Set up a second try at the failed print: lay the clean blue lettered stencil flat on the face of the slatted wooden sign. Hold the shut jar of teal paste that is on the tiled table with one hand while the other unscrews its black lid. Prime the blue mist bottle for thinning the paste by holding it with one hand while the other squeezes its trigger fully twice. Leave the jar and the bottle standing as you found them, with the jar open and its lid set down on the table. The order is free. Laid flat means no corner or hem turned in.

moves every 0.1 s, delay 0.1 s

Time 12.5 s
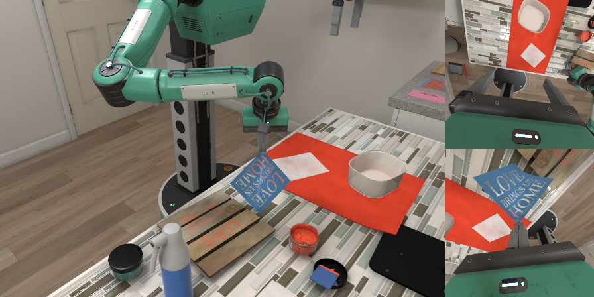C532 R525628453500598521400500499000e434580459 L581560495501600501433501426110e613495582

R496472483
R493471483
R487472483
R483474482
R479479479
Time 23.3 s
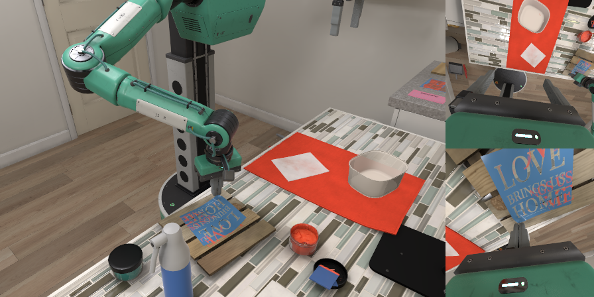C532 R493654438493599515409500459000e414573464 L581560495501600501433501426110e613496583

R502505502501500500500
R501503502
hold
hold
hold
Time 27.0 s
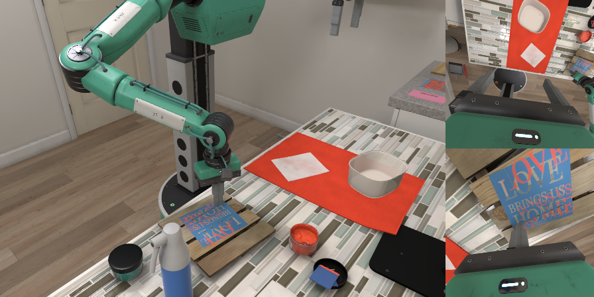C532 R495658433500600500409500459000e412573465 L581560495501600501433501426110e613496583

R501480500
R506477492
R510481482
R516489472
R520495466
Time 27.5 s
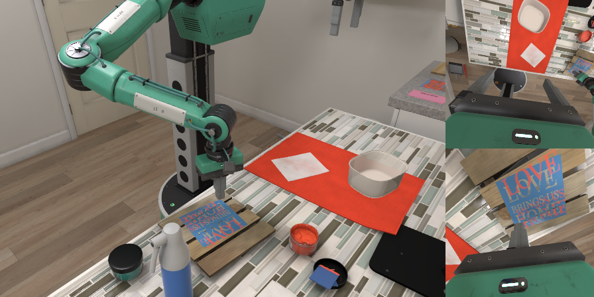C532 R497650429500600500409500459000e413572463 L581560495501600501433501426110e613496583

R520501468
R518506475
R514513485
R511517494
R507516500
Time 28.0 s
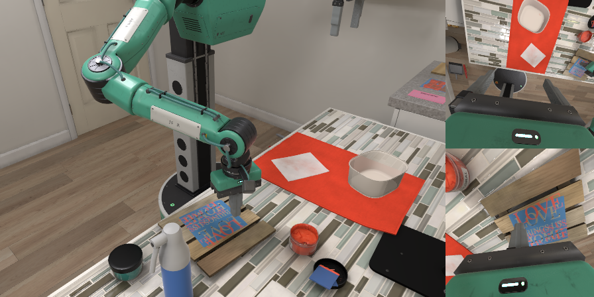C532 R506653414500600500409500459000e427579461 L581560495501600501433501426110e613496582

R504511501
R502505501
R501498501
R500484502
R500469501
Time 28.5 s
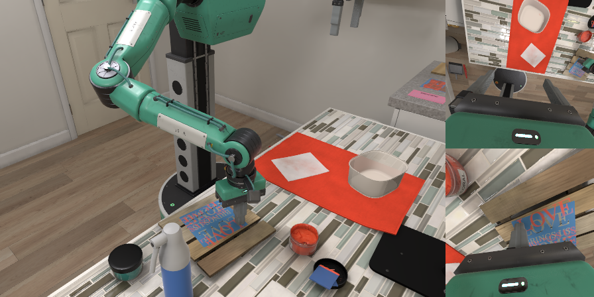C532 R508658414500600500409500459000e430582461 L581560495501600501433501426110e613496583

R500462501
R499464502
R499474502
R500484501
R500493501
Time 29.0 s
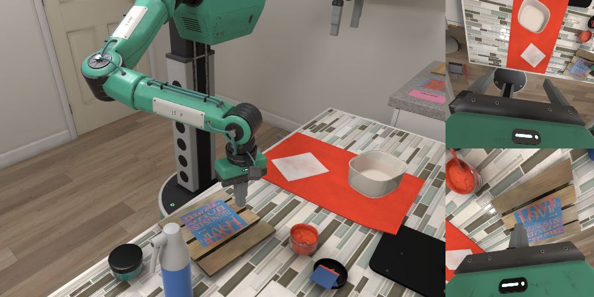C532 R508642414500600500409500459000e427576459 L581560495501600501433501426110e613496583

R500496501
hold
hold
R494498500498499499510
R487497498494499497533
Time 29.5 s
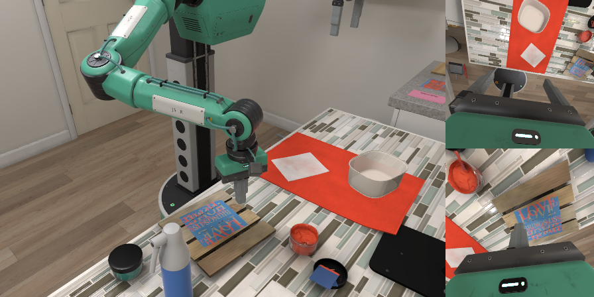C532 R509641414500600500409500459000e427576459 L581560495501600501433501426110e613496582

R476494496489498494500
R467492495484497492540
R461490494482496490500
R460489493481495489528
R459490492480495489500
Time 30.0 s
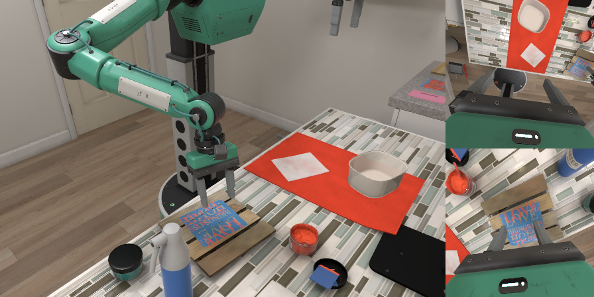C532 R493638411514596476411501454069e408564464 L581560495501600501433501426110e613496583

R460493492480495489518
R463496492482495489500
R467498492485495489500
R472500494487496491509
R476501495489496492500
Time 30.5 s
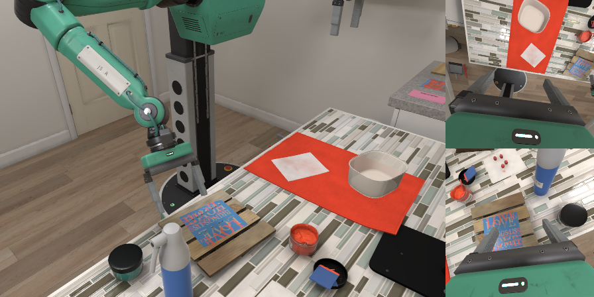C532 R474635406534580450416501446106e392536471 L581560495501600501433501426110e613496583

R481502497491497493500
R483501497492498494500
R484501497493498495500
R484502496493497495503
R483504496492497494500e493510505
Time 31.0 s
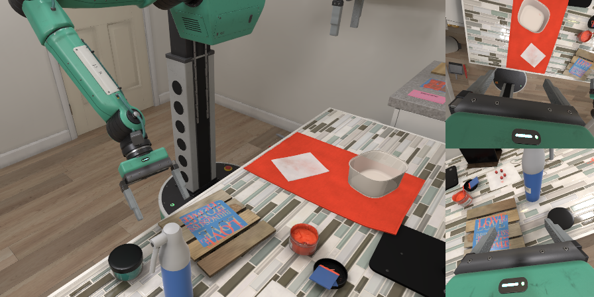C532 R464637403545567441419502441110e389531474 L581560495501600501433501426110e613496582

R483505496492497494500e494511504
R483505496492497494500
R483505497493497494500
R483505497493497494500
R475508493489496491500
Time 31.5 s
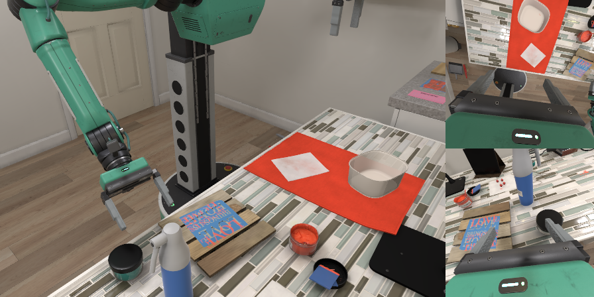C532 R455640401555554436423503437110e387534476 L581560495501600501433501426110e613496583

R463514490484494487500
R458517490483492485500
R459516491483493486500
R469510494486495489500
R481505497491497493500
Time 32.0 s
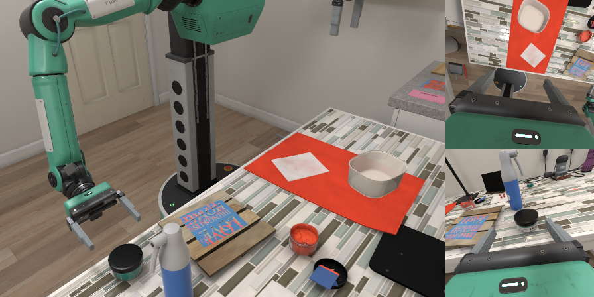C532 R436648395571522433431501428110e394548470 L581560495501600501433501426110e613496582

R490501499495498496500
hold
hold
hold
R504502497499501500496
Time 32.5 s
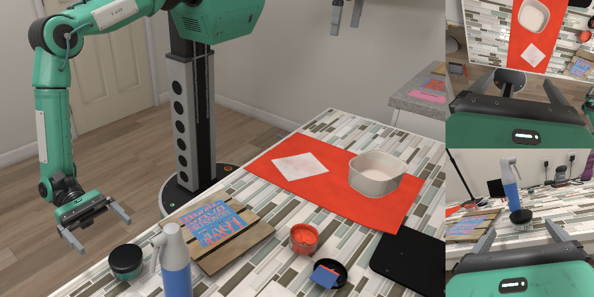C532 R432649395574514434433500426110e398556468 L581560495501600501433501426110e613496583

R508507492499501500488
R515514486500501500500
R520517481500501500497
R523515480e523525492
R521510481
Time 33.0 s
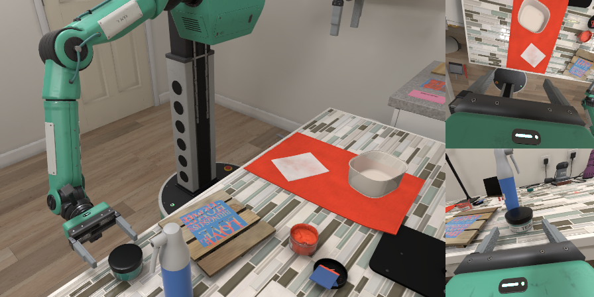C532 R439656388573514433432500427095e403563467 L581560495501600501433501426110e613496583

R520504482
R518503485500501500478
R512500490
R506499495
R502498499
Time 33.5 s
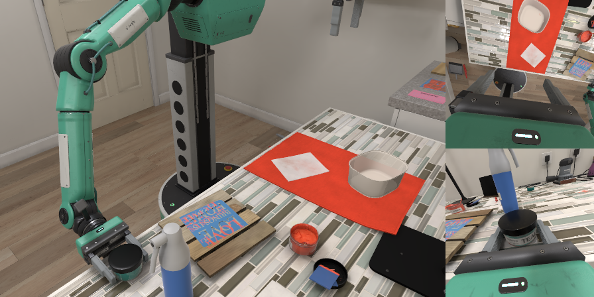C532 R448659380572514432432500427073e411570464 L581560495501600501433501426110e613496583

hold
hold
R500498501500500500479
hold
hold
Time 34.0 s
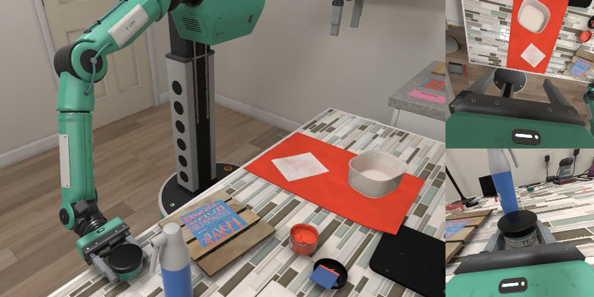C532 R448659379572514432432500427065e411570464 L581560495501600501433501426110e613496583

R500499502
R500499502499500501490
R500499502499500501490
R500499502500500500490
hold
hold
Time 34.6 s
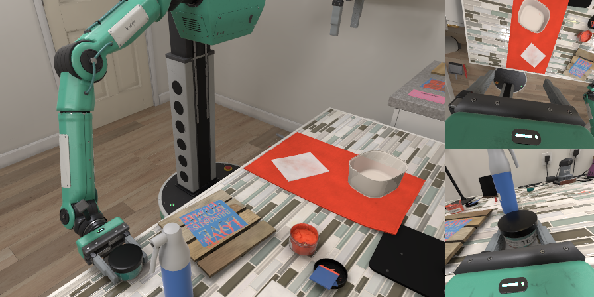C532 R448659379572514432431500427065e411570464 L581560495501600501433501426110e613496583

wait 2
R500493502
R500485502
R499472501
R500463502500499500500
R506460506499498500500 L499501503500504500500
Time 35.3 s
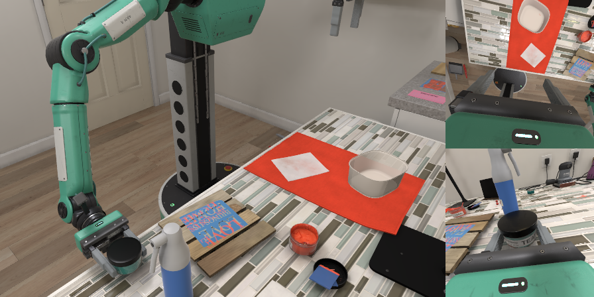C532 R448652379572514432431500427065e408565464 L581560495501600501433501426110e613496583

R515465513499496500500 L497505503500509500500
R527473521500492500500 L495511502500516500500
R536482529500489500500 L493516502499523500500
R545488536500487500500 L491519503499527500500e502513493
R550492540500486499500 L491520504500529500500e502513494
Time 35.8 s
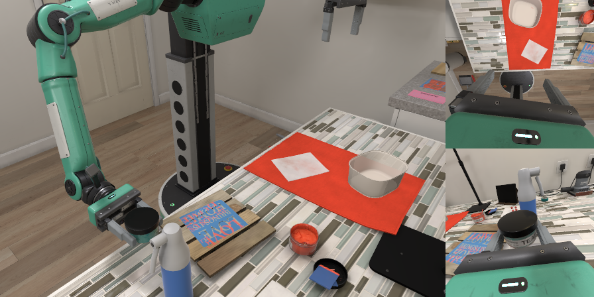C532 R458639387578514440439499421065e399551467 L579564495501600501418501443110e615499582

R552494541500485499500 L491519504500529500500e501514493
R552496542500485500500 L491520503500529500500e502516493
R553495543500484500500 L491520503499529500500
R553494543500484500500 L490520504499530500500
R552495543500485500500 L491520504500530500500
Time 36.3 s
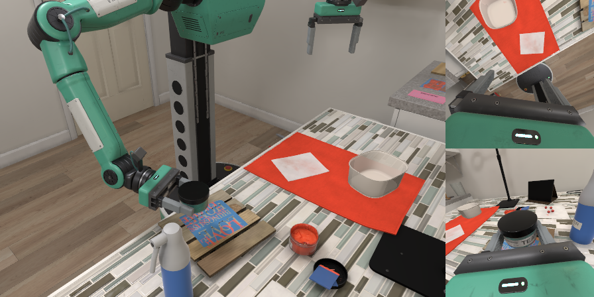C532 R488636410592514464464500407065e399550466 L574576496501600500400501497110e616506579

R552495543499485500500 L491520503500529500500e499516492
R550495544500485500500e516508491 L490520503500529500500e498514493
R549495545500485500500 L490519503500529499500e499514494
R545496548500485500500 L491519504499529500500e499515493
R542498551500485500500 L491520504500529500500
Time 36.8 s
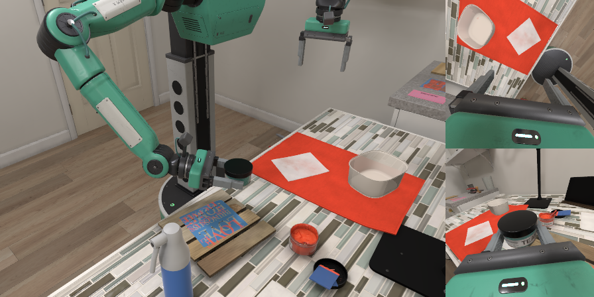C532 R514634433599514490490500400065e405553462 L569587497501600500413501549110e617514576

R539499553500485500500 L491520504500529500500
R539499555500485500500 L490520503500530500500
R537499555500485500500 L491520503499530500500
R537499555500485500500 L491520503499529500500e497512494
R537499556500485500500 L491520504500529500500
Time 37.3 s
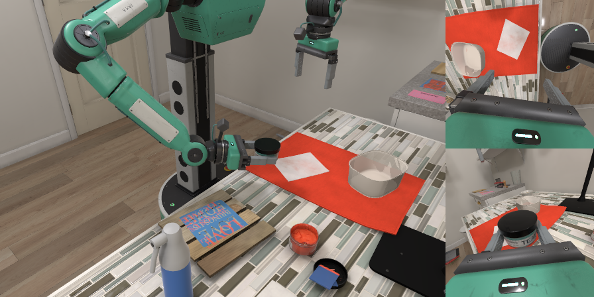C532 R535634460598514517517500401065e415558458 L564598498500600500450500587110e617523574

R537499556500485500500 L490519503500529500500
R535499554500485500500e539510489 L490519503500529500500
R535499555499485500500 L491520503500529500500
R533499551499486500500 L492519503499527500500
R529499545500488500500 L492517504499524500500
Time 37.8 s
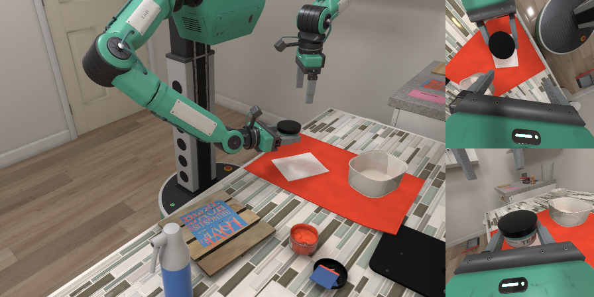C532 R554634488590514542543500410065e433565453 L559609499500600500501500600110e615530571

R521499532500491500500 L494511503500518500500
R513499520500494500500 L496506502500511500500
R505499510 L498502501500505500500e498500498
hold
hold
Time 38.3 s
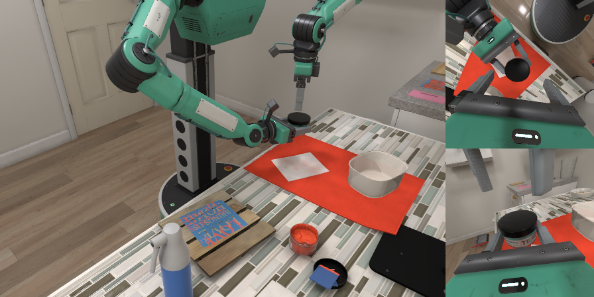C532 R562634500584514553553500415065e446568452 L557614499500600500525500597110e614533569

hold
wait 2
L500499503
L500498503
hold
hold
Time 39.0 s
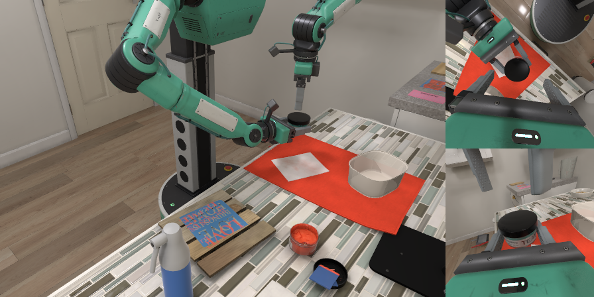C532 R562634500584514553553500415065e446568452 L557614500500600500524500597110e614533570

hold
L500504500499500500496
L500509499499501500487
L500517498
L500521497
